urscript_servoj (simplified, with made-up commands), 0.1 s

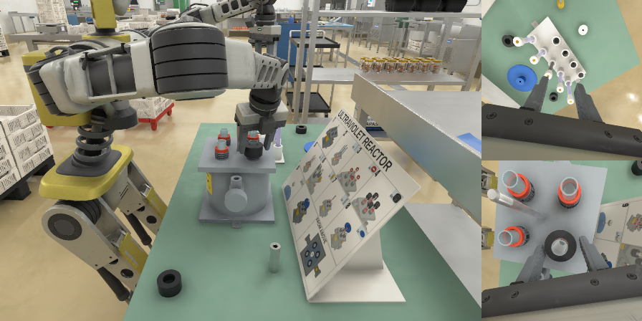R joints 106 34 -108 107 -65 63 -46, 387 -49 199, -13 31 -94, 93 37 -1, 57. L joints 121 67 -101 94 -77 106 67, 420 380 331, 0 0 -100, -64 77 0, 44. Torso joints 377. Base. Camera 370 -763 523, -2 89 -45, 100 3 1
right: servoj([1.8496, 0.5909, -1.8926, 1.8722, -1.1348, 1.1034, -0.8100])
right: rq_move(123)
left: servoj([2.1085, 1.1758, -1.7707, 1.6381, -1.3411, 1.8501, 1.1743])
left: rq_move(153)
set_torso([0.377])
set_base([0.000, 0.000, 0.0000])

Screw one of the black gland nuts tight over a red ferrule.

right: servoj([1.7705, 0.5016, -1.8088, 1.7197, -1.0785, 1.3118, -1.3314])
set_base([0.000, 0.000, -0.0001])
